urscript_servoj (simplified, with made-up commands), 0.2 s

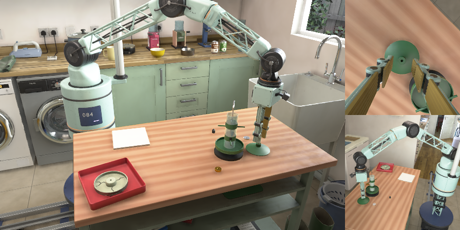R joints -44 61 60 -1 60 13, 755 709 84, 0 -1 -100, 53 -85 1, 48. Torso joints 164. Camera 1646 1 703, -85 28 -44, 31 95 0
servoj([-0.7764, 1.0589, 1.0422, -0.0092, 1.0489, 0.2226])
rq_move(185)
set_torso([0.164])

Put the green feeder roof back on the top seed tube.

servoj([-0.7748, 1.0637, 1.0584, 0.0000, 1.0187, 0.2157])
